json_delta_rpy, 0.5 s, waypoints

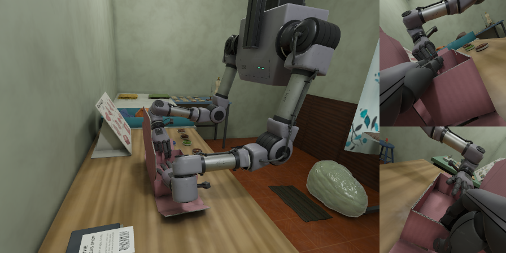R 395 -124 827, -16 20 -97, 1 98 20, 3, tips 14 36 123, 21 54 124, 5 54 126, -12 43 56, -28 41 50. L 394 71 787, -11 -47 -88, -12 88 -45, 29, tips 55 -104 74, 30 -143 97, 5 -153 102, -20 -145 97, -44 -122 85. Base. Camera 564 726 1256, -29 -91 -31, -96 28 6

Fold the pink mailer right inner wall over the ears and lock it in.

{"right": {"position": {"x": 6.7, "y": -39.9, "z": 73.4}, "rotation": {"roll": 0.0, "pitch": -3.6, "yaw": -0.2}, "grip": 0.45, "thumb": {"thumb_x": 0.2, "thumb_y": -20.8, "thumb_z": 0.7}, "index": {"index_x": 1.9, "index_y": 23.0, "index_z": 0.8}, "middle": {"middle_x": 0.0, "middle_y": 22.6, "middle_z": -1.1}, "ring": {"ring_x": 0.2, "ring_y": -2.1, "ring_z": 9.1}, "little": {"little_x": 1.3, "little_y": -3.1, "little_z": 8.0}}, "left": {"position": {"x": -8.9, "y": 0.0, "z": -9.8}, "rotation": {"roll": -1.1, "pitch": -0.2, "yaw": 0.2}, "grip": 0.32, "thumb": {"thumb_x": 4.0, "thumb_y": 1.8, "thumb_z": 0.2}, "index": {"index_x": 0.0, "index_y": -0.3, "index_z": 0.7}, "middle": {"middle_x": 0.0, "middle_y": -0.3, "middle_z": -0.4}, "ring": {"ring_x": -0.1, "ring_y": 0.3, "ring_z": 0.1}, "little": {"little_x": -0.3, "little_y": 0.0, "little_z": 0.0}}, "base": {"forward": -0.1, "left": 0.1, "turn_left": 0.0}}
